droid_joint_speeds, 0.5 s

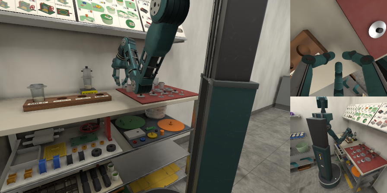R joints 48 26 121 17 -109 165, 382 -293 111, 1 0 -100, -92 38 -1, 20, tips 0 -19 152, 16 9 152, -16 9 153. Torso joints 636. Base. Camera 34 527 266, 21 -94 -26, -97 -22 3

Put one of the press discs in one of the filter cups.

[0.63, -0.13, 0.06, 0.18, 0.01, -0.18, 0.86, 0.000, 0.000, 0.000, 0.000, 0.000, 0.000, 0.000, 0.000, 0.000, 0.000, 0.000, 0.000, 0.000]
